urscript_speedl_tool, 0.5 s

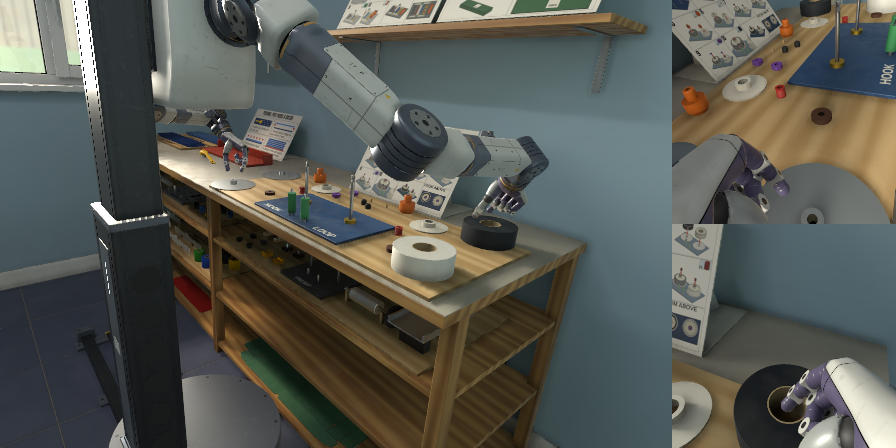R 389 300 1006, -36 85 37, 73 1 69, 36, tips 15 12 124, 15 81 125, 6 44 74, -10 40 66, -21 40 59. L -352 340 1521, -3 90 -44, -100 0 8, 22, tips 15 -21 124, 15 -72 125, 6 -44 74, -10 -40 66, -22 -39 60. Base. Camera 1208, 2 33 94, 100 -5 0

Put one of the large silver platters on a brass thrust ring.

speedl(in_tool([-0.027, 0.019, 0.009, -0.04, 0.00, 0.06]), a=5) # right
rq_move(159) # right
set_thumb([0.000, 0.000, 0.000]) # right
set_index([0.000, 0.000, 0.000]) # right
set_middle([0.000, 0.000, 0.000]) # right
set_ring([0.000, 0.000, 0.000]) # right
set_little([0.000, 0.000, 0.000]) # right
speedl(in_tool([0.000, 0.000, 0.000, 0.00, 0.00, 0.00]), a=5) # left
rq_move(197) # left
set_thumb([0.000, 0.000, 0.000]) # left
set_index([0.000, 0.000, 0.000]) # left
set_middle([0.000, 0.000, 0.000]) # left
set_ring([0.000, 0.000, 0.000]) # left
set_little([0.000, 0.000, 0.000]) # left
set_base([0.000, 0.000, 0.000])
